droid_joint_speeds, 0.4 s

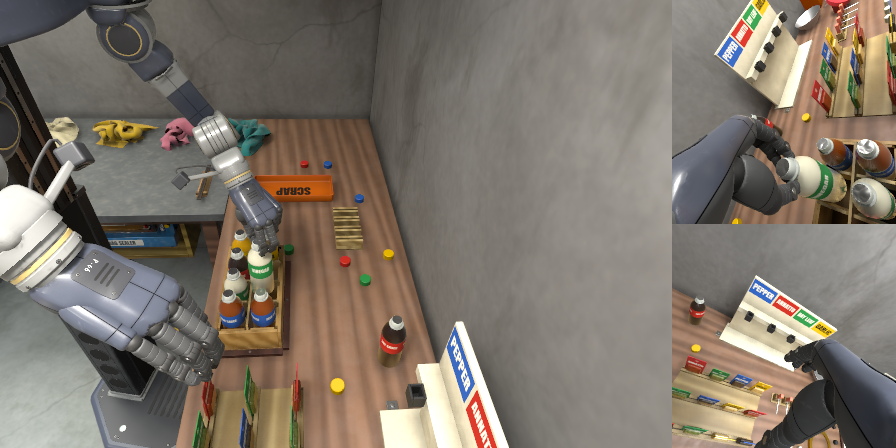R joints 82 70 -50 105 70 -96 8, 431 -412 449, 0 0 -100, 100 0 0, 96, tips 15 -12 123, 21 106 124, 4 106 125, -13 107 122, -28 104 102. L joints 22 30 -74 108 13 -78 23, 414 -45 237, 7 0 -100, -78 62 -6, 20, tips 15 -27 124, 24 -63 126, 5 -61 125, -10 -43 56, -22 -42 51. Torso joints 746. Base. Camera 636 -624 834, -8 75 -66, 99 14 4

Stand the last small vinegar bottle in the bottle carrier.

[0.00, 0.01, 0.00, 0.00, 0.00, 0.00, 0.00, 0.00, 0.000, 0.000, 0.000, 0.000, 0.000, 0.000, 0.000, 0.000, 0.000, 0.000, 0.000, 0.000, 0.000, 0.000, 0.000, 0.23, -0.22, -0.24, -0.18, -0.17, 0.32, -0.09, 0.95, -0.004, 0.000, 0.000, 0.000, 0.000, 0.000, 0.000, -0.001, 0.003, 0.000, 0.000, 0.000, 0.000, 0.000, 0.000, -0.002, 0.000, 0.000, 0.000]
